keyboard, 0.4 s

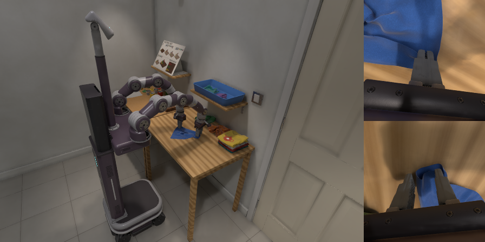R 158 919 1378, -5 100 5, -60 1 -80, 37. L 1 920 1488, 0 100 -1, -80 0 60, 2. Base. Camera 951, 1 50 86, 100 -2 0

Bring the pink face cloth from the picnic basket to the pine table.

R> r12 s2 k1 e1 l1 z6 L> r1 w1 k1 q2 j1 x2
